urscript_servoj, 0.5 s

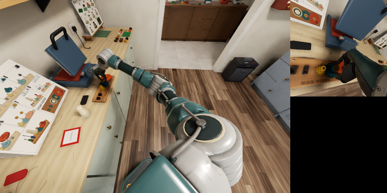R joints 55 31 -41 72 48 -68 7, 706 -177 73, -1 0 -100, 96 29 -1, 16, tips 8 25 124, 17 69 125, 7 44 65, -10 41 57, -22 40 52. Torso joints 680. Base. Camera 110 -53 573, 45 -40 -80, -66 -75 0
servoj([0.9623, 0.5358, -0.7171, 1.2567, 0.8308, -1.1882, 0.1161])
rq_move(213)
set_thumb([0.008, 0.025, 0.124])
set_index([0.017, 0.069, 0.125])
set_middle([0.007, 0.044, 0.065])
set_ring([-0.010, 0.041, 0.057])
set_little([-0.022, 0.040, 0.052])
set_torso([0.680])
set_base([0.000, 0.000, 0.0000])

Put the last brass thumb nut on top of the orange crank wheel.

servoj([0.9787, 0.5658, -0.7038, 1.4356, 0.8580, -1.3157, 0.1736])
rq_move(190)
set_thumb([0.015, 0.019, 0.124])
set_index([0.015, 0.074, 0.125])
set_middle([0.007, 0.044, 0.073])
set_ring([-0.010, 0.040, 0.064])
set_little([-0.021, 0.039, 0.059])
set_base([0.000, 0.000, 0.0007])
